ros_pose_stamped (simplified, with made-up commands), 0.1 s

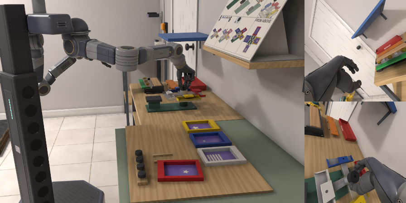R 516 -495 113, 0 0 -100, 100 5 0, 31, tips 14 25 124, 24 72 125, 6 71 125, -9 40 60, -21 39 54. L 562 117 162, 63 -11 -77, -72 30 -63, 27, tips 15 -26 124, 24 -68 125, 6 -68 125, -10 -40 66, -22 -39 60. Base. Camera -716 -1370 517, 71 63 -31, 66 -75 -2
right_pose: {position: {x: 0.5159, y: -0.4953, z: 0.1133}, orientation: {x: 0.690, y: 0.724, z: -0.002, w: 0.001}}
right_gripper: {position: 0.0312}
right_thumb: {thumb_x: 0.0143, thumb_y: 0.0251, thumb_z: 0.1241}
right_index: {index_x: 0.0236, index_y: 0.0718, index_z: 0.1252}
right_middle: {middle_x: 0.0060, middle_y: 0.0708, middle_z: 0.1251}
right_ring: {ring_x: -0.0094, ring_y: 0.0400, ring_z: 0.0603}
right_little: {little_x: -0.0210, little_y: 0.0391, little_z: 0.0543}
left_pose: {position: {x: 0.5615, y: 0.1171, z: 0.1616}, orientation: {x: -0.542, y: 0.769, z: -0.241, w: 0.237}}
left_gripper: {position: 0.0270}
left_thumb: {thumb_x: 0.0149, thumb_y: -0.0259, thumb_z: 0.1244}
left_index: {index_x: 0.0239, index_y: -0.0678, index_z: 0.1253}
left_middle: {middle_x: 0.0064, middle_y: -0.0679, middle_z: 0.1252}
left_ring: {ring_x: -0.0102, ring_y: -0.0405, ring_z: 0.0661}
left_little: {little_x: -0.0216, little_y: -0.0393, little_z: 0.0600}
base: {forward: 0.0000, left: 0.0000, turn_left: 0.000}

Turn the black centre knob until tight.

right_pose: {position: {x: 0.5164, y: -0.4954, z: 0.1138}, orientation: {x: 0.800, y: 0.600, z: -0.003, w: 0.002}}
right_gripper: {position: 0.0165}
right_thumb: {thumb_x: 0.0157, thumb_y: 0.0358, thumb_z: 0.1219}
right_index: {index_x: 0.0227, index_y: 0.0669, index_z: 0.1244}
right_middle: {middle_x: 0.0059, middle_y: 0.0639, middle_z: 0.1228}
right_ring: {ring_x: -0.0094, ring_y: 0.0401, ring_z: 0.0583}
right_little: {little_x: -0.0209, little_y: 0.0402, little_z: 0.0525}
left_pose: {position: {x: 0.5613, y: 0.1173, z: 0.1618}, orientation: {x: -0.542, y: 0.769, z: -0.242, w: 0.238}}
left_gripper: {position: 0.0267}
left_thumb: {thumb_x: 0.0152, thumb_y: -0.0258, thumb_z: 0.1242}
left_index: {index_x: 0.0241, index_y: -0.0676, index_z: 0.1254}
left_middle: {middle_x: 0.0063, middle_y: -0.0681, middle_z: 0.1253}
left_ring: {ring_x: -0.0103, ring_y: -0.0400, ring_z: 0.0659}
left_little: {little_x: -0.0213, little_y: -0.0389, little_z: 0.0598}
base: {forward: -0.0001, left: -0.0001, turn_left: 0.000}
